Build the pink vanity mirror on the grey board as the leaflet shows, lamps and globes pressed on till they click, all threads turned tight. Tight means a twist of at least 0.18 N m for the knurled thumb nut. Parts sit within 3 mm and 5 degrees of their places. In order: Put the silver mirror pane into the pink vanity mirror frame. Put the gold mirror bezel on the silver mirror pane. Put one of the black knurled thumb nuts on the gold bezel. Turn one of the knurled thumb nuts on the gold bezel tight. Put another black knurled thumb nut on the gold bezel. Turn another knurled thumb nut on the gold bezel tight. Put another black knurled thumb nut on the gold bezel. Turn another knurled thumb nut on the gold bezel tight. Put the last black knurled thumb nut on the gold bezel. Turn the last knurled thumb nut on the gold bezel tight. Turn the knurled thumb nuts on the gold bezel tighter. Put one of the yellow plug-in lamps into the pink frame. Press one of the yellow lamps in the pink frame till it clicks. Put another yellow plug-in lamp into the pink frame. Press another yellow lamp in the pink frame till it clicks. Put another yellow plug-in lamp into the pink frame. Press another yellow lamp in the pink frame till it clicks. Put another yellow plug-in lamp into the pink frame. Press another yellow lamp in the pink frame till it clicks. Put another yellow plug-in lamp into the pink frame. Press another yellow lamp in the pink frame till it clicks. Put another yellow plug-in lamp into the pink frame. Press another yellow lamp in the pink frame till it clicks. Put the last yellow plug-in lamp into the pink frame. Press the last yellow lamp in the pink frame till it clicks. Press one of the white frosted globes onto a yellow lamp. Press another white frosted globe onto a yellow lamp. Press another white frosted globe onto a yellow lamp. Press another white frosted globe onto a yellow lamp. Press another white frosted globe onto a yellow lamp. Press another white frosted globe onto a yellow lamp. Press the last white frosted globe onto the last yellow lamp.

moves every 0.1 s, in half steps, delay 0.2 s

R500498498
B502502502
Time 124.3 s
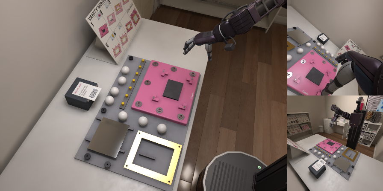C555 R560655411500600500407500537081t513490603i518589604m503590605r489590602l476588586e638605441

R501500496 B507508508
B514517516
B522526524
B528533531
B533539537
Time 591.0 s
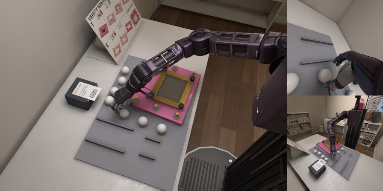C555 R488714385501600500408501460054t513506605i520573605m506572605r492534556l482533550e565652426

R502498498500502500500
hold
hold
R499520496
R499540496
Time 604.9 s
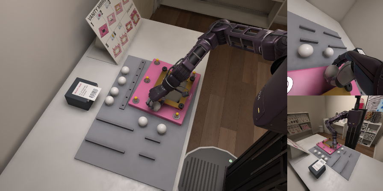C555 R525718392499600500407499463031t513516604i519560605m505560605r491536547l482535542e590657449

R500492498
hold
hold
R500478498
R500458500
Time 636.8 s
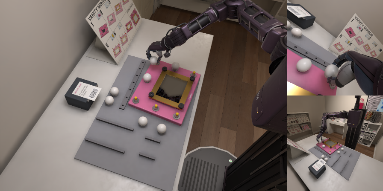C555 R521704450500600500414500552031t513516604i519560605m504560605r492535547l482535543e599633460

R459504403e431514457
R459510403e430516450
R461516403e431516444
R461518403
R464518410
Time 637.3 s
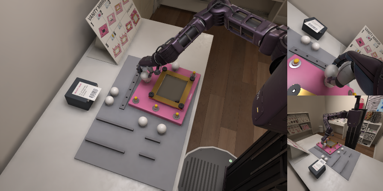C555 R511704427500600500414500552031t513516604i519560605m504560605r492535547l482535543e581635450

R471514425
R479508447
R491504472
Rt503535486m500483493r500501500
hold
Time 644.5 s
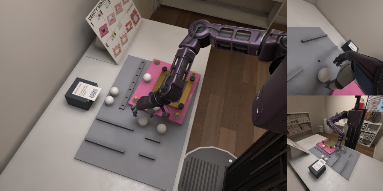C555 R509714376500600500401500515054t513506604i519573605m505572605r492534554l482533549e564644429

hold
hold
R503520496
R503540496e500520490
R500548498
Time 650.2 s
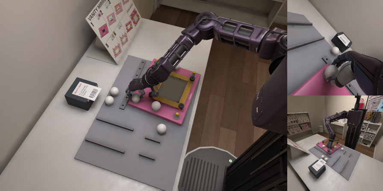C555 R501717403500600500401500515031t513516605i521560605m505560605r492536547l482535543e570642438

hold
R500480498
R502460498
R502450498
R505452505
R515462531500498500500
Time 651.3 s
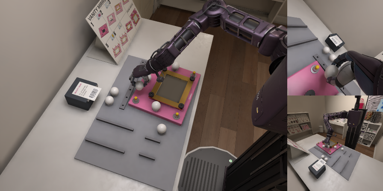C555 R506704414500600500401500512031t513516604i521560605m505560605r492536547l482535543e579632448

R542498593500494500500
R542504593500496500500e558486529
R542510591500496500500
R542514591500494500500
R540520589500494500500e550508517
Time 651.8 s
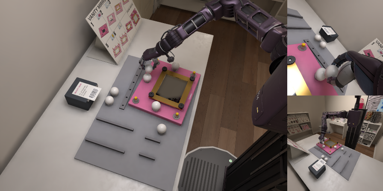C555 R515703437500600500400500508031t512516604i521560605m505560605r492536547l482535543e596628459

R537518586502496500500e542518514
R532514569502496500500e533520510
R522508547
R512504523
hold
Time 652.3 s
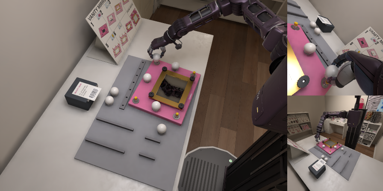C555 R527708462500600500400500503031t512516604i521560605m505560605r492536547l482535543e607630463

hold
hold
hold
Rt504535487m499482492
R501498496
hold
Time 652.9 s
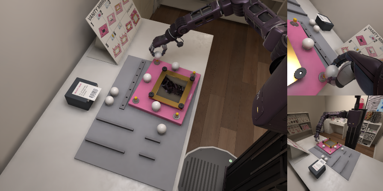C555 R528709466500600500400500502031t512516604i521560605m505560605r492536547l482535543e608631463

hold
R503514496
R503530496
R502536498
R500532498
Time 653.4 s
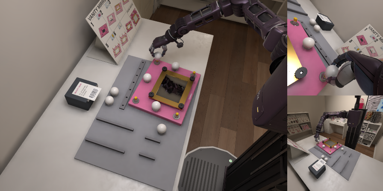C555 R528711465500600500400500502031t513516604i520560605m505560605r492536547l482535543e608631463

R500526498
R501524496
R501520496
R503524496
R502526498
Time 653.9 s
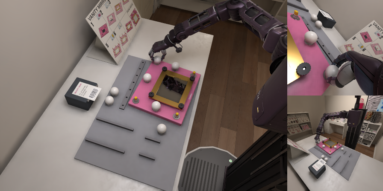C555 R528718466499600500400499502031t513516604i520560605m505560605r492536547l482535543e605635462

R502520498
R502506498
R502492498
R502490498
hold
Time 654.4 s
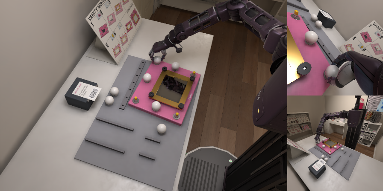C555 R528718466500600500400500502031t513516604i520560605m505560605r492536547l482535543e605636462

hold
R501494496t501519496i499491498m500491497
R501496496t500499500i500499500m500499500
Rt500498500i500502500m500502500
R503494496t500496500i500504500m500504500
R503476496t500491499i500510499m500510499r500500501l500500501
R498456491t500489500i499513500m500513500r500497503l501498502
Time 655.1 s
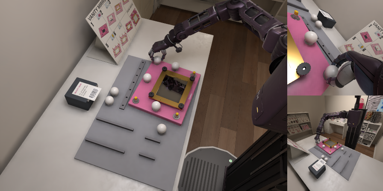C555 R528717466500600500400500502035t513514605i521561606m505561605r492536547l482535543e606635462

R473454471500502500500t500493500i499508500m500508500r500498505l500498504e488474498
R445464447500504500500t500498500r500499503l500499503
R426476429500504500500t500501500r500500502l500500502
R421484424500506500500t500502500r500500502l500501503
R421484424500506500500t500501500
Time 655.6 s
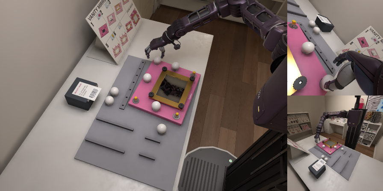C555 R522709460499600500400499504056t513504604i520573606m505573605r492534551l482533546e603631462

R422486425500506500500m501500500r500500502l500500501e424498459
R422486425r500500502l500500501
R421484424502504500500
R421482424502506500500r500500502
R421484424500506500500l501499501
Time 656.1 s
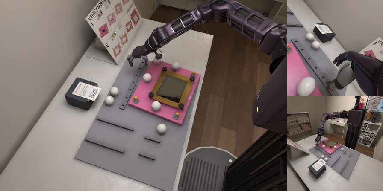C555 R501705441500600500400500508055t513506604i520573605m505573605r492534554l481534549e583631452

R421484424500506500500
R426486429
R440488442502504502500
R459492458502504502500e466504445
R480496478
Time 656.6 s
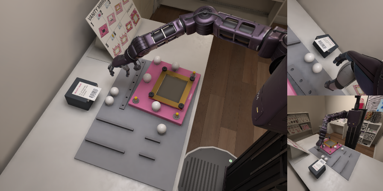C555 R480701422501600500401501513055t513506604i520573605m506573605r492534555l482533550e565634433

R493496493
R500498498
hold
hold
hold
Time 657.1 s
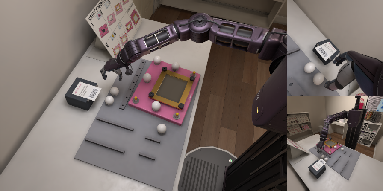C555 R474700416500600500401500515055t513506604i520573605m506573605r492534555l482533550e560635426

R502504498e500504500
R502516498e500518500
R502534498e500534500
R500546498e498544498
R500546498e498548498
R501540496500500500500e500544500
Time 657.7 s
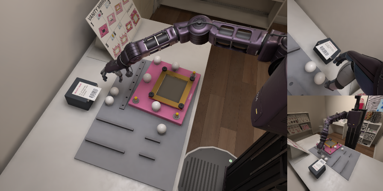C555 R474704416500600500401500515055t513506604i520573605m506573605r492534555l482533550e560638426

R502530498e501534504
R502514498e501520504
hold
hold
hold
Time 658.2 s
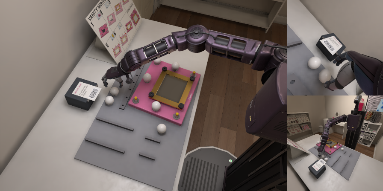C555 R474714416500600500401500515055t513506604i520573605m506573605r492534555l482533550e560648426

R501500496
R501502496
R501520496
R500540498
R500548498
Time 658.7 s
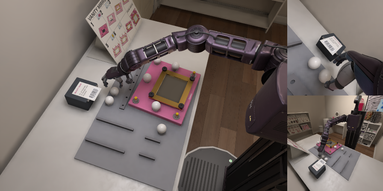C555 R474714416500600500401500515055t513506604i520573605m506573605r492534555l482533550e560648426

R501544496
R501526496
hold
R502500498
Rt500505500i500496500m500495500
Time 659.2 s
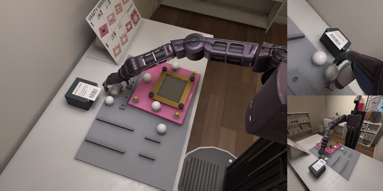C555 R474724416500600500401500515055t513506604i520573605m506573605r492534555l482533550e559656422

hold
Rt500505500i500496500m500495500
Rt500505500i500495500m500495500
Rt500504500i500495500m500495500
Rt500504500i500495500m500495500
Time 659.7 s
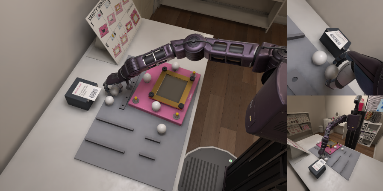C555 R474724416500600500401500515047t513510604i520569605m506569605r492534555l482533550e559656422

Rt500504500i500495500m500495500
Rt500504500i500495500m500495500
Rt500499500i500494500m499500500
Rt500501500i500499500m500499500
Rt501515498i499494499m500493498r500500499l500500499
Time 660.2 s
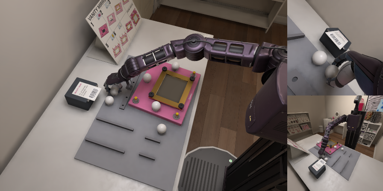C555 R474724416500600500401500515036t513514605i520562606m506563606r492534555l482533550e559656422

Rt502529492i499488496m500487495r500500497l500500498
Rt503537486i498483494m499483493
Rt503535487l501500498
Rt503535487i498481495m499482494r500500498l501500498
Rr500500498
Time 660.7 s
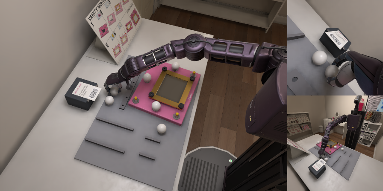C555 R474724416500600500401500515032t513516604i520560605m506561605r492534553l482533548e559656422

Rm499482493r500500498l500500498
R500494498
R503480496i498481494r500500498l500500498
R507462495500496500500
R529450485500488500500e519452548
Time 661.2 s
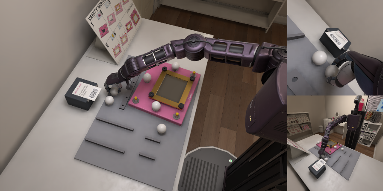C555 R474724416500600500401500515032t513516605i520560606m505561605r492533551l482533546e559656422

R554446471500478500500r500501498l500501499e531438565
R570452462500472500500
R577460459500468500500
R579474458498468498500
R575486459498468498500
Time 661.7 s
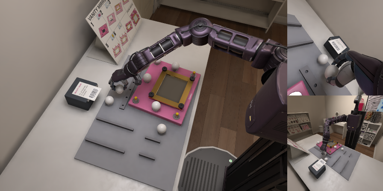C555 R483713411499600500400499501032t513516605i521560605m504561605r492534548l482534544e565644435

R559494468500474500500t503535486i497481494r499501499l500501499
R543498477500482500500
R523500486498490498500t503532489i497483495m501484495
Rt502525492i498486496m501487496r500501499
hold
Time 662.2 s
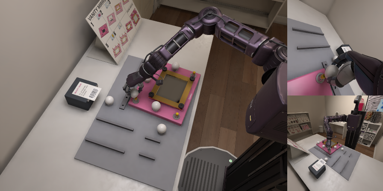C555 R500709403499600500403499477032t513516605i520560605m504561605r491535547l482535543e574640444

Rt502526492r500501500
R502500498t502528491
R502514498
R502530498t502529491i499485496m500486495e495514495
R502536498m500485495e497514495
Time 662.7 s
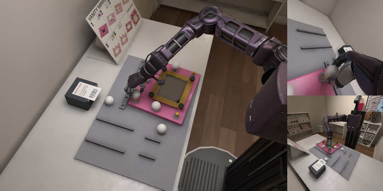C555 R501709403500600500403500476033t513516604i519560605m505561605r492536547l482535543e574640445

R501532496t503530491
R501528496t503531490i498484496
R502524498i498484495m499484494
R502520498t503532489
R502524498t504534488i498483495m499484494
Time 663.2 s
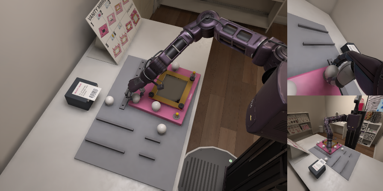C555 R501717402500600500403500476032t513516604i520560605m506561605r492536547l482535543e573644443

R502524498t504536487i498482495m499483494
R502520498
R502506500
R502492500
R502490498
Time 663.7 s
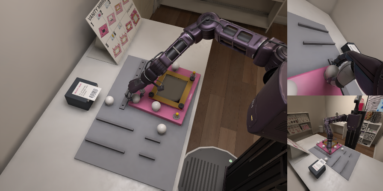C555 R501718402499600500403499476032t512515604i520559605m506561605r492536547l482535543e573645443

R500492498
hold
hold
hold
hold
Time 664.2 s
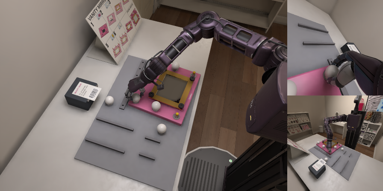C555 R501717403500600500403500476032t512515604i520559605m506561605r492536547l482535543e573644444

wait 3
R500480500
R502462500
R505452497
R509452494500496500500
R529462485500488500500
